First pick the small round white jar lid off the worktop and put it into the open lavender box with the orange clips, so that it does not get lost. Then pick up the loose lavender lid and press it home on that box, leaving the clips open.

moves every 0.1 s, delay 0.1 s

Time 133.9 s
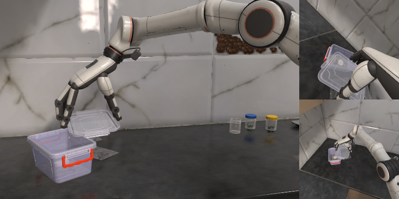C512 R456562471498600507405500470136t522484675i530648677m505646678r482646673l461639650e568493418

R477512481
R485510488500499502500
R494504494
hold
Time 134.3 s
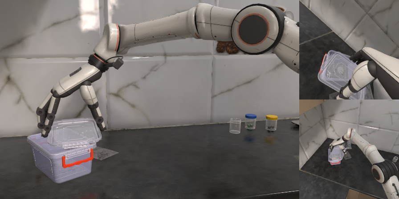C512 R448566466497600506404499472136t522484675i530648677m505646678r482646673l461639650e564496416

hold
hold
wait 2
R501501500499500500500
R500502500498499500500
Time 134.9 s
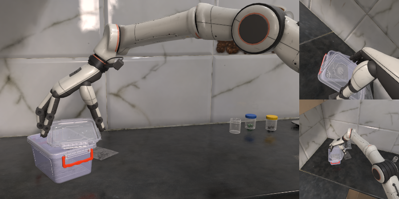C512 R448566466496600506404498471136t522484675i530648677m505646678r482646673l461639650e564497416

R500503501497499499500
R501503500
R501504500499500500500
R501503499
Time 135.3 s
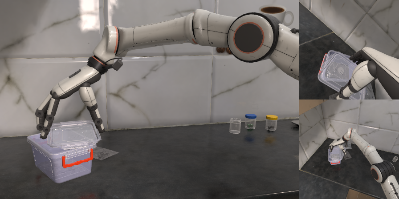C512 R448568466497600502404498470136t522483675i530648677m505646678r482646673l461639650e563501418

R501499499
hold
hold
hold
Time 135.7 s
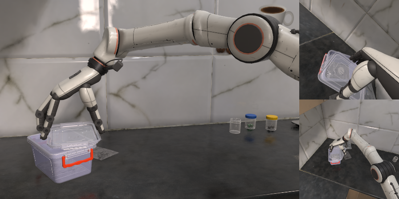C512 R448568466497600502405498470136t522483675i530648677m505646678r482646673l461639650e563501418

R502499499
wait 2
Rt500505501i500498500m500498500r500499500l500501500
Rt500499500i500501500m500501500r500501500
hold
Rt500499499i500503499m500502500r500503500l500501499
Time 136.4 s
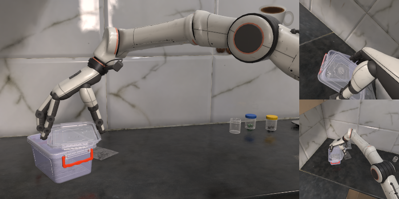C512 R448568466497600502404498470136t522481674i530647677m505646678r482646673l461639650e563501418

R501498499t500498499i500504499m500503500r500503500l500502499
Rt500495498i500505498m500504500r500504500
Rt500495496i500508495m500509496r500509496l500508496
Rt500497498i500506497l500511494
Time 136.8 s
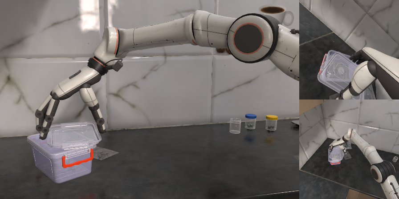C512 R448568466497600502404498470136t522478673i530651676m505650678r482650673l461642649e563501418

Rt499500499i500503498
R502499499t500501501l500506496
hold
Rt502500500
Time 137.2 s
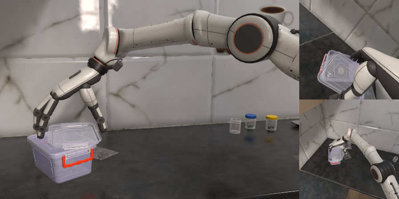C512 R448568466497600502405498470136t522477672i530655673m505657674r482657669l461651643e563501418

Rt499500499
hold
Rt499500500
R501498499
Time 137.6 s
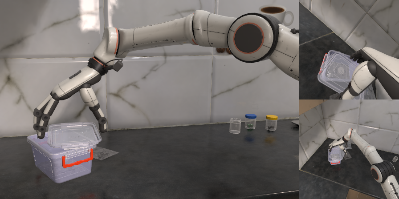C512 R448568466497600502404498470136t521477671i530655673m505657674r482657669l461652643e563501418

R502497499499500502500
R503495499499500505500
R504492500498500508500
R505489500497500510500
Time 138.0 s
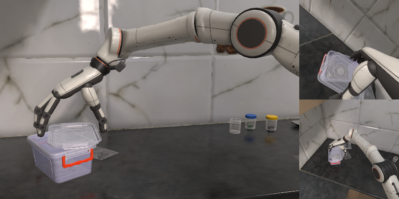C512 R448566466489599500405489470136t522477671i530655673m505657674r482657669l461652643e566496418

R505490501497500510500
R504492500497500508500
R503495499498500505500
hold
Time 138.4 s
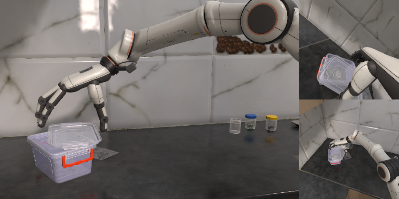C512 R448563466479598497407479471136t522477671i530655673m505657674r482657669l461652643e570491418

hold
hold
R504499500499500502500t500504502i500496502m501497502r500497502l499493504
R507500501498500505500t500505503i500495503m501495503r500495503l499492505
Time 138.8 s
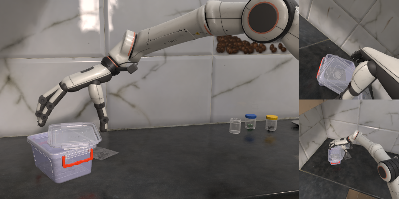C512 R449563466478597496407477471136t522478672i530655674m505656674r482657669l461650644e571490418

R510501503497500509500t500505503i500495503m500495503r500495503
R511502502496500511500t500505502i500495502m500495502r500494502l500496502
R513502503496500512500t500506502i500494502m500495501r500494501
R513502503496500512500t500505502m500495501
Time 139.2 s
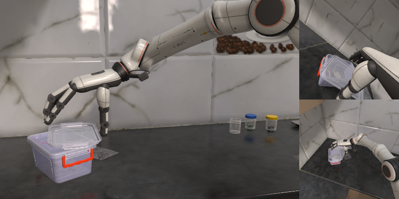C512 R452564467463592491412462472136t522485675i530647677m506649677r482649672l461640649e576486419

R512504504496500511500r500494500
R512504503495500511500t500502501i500494501m500494501r500494500
R511505503495499512500t500506501i500494500m500495500r500494500
R511506502495499512500i500495500m500495500r500494500l500504498
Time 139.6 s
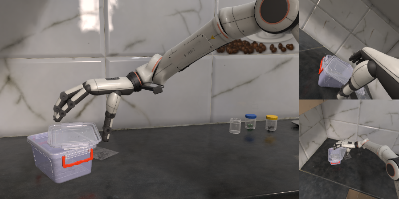C512 R456566469445582485421443475128t522491677i530640678m506642678r482641672l461640650e579486423

R510507502496500511500i500496500m500496500r500494500
R509508501496500511500t500503500i500495500m500495500r500494500l500507496
R508508502495499511500t500503500i500495500m500495500r500494500
R508507502495499511500t500503500i500496500m500495500r500494500l500504498
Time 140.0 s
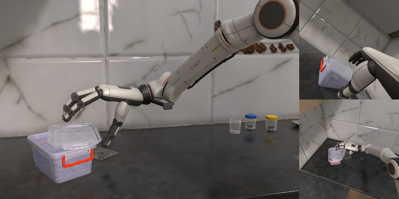C512 R459569470432571480432429479118t522496677i530634678m506636678r482633672l461647646e580491427

R507505501496500509500t499503500i500496500m500495500r500494500l500503498
R505503500498500506500t499503500i500495500m500495500r500494500
R503502500t500503500m500495500r500494500
Ri500495500m500495500r500494500
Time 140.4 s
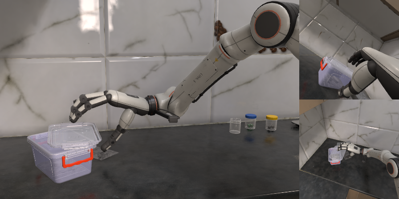C512 R460570471427565479438424481110t521499677i530629678m506631678r482626672l461649644e579494430

Rt500502500i500495500m500495500r500494500
Rt500502500i500495500m500495500r500495500
Rt500502500i500495500m500495500r500495500
Rt500502499i500495500m500495500r500495500
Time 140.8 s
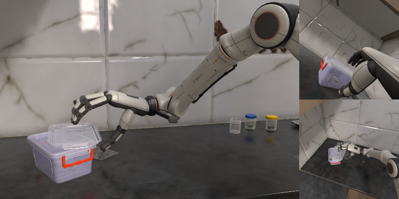C512 R460570471427565478438424481101t521502677i530623678m506625678r482619672l461649644e579494430

Rt500502499i500495500m500495500r500495500
Rt500503500i500495500m500495500r500495500
Rt500506500i500495500m500495500r500495500
Rt500506500i500495500m500495500r500495500
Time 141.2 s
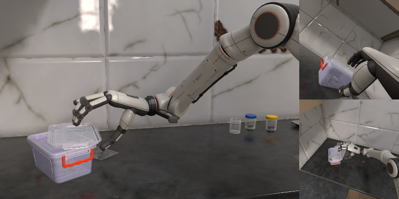C512 R460570471427565478438424481091t522505677i530617678m506618678r482613672l461649644e579494430

Ri500495500m500495500r500495500
Rt500505500i500495500m500495500r500495500
Rt500505500i500495500m500495500r500496500
Rt500505500i500495500m500495500r500496500
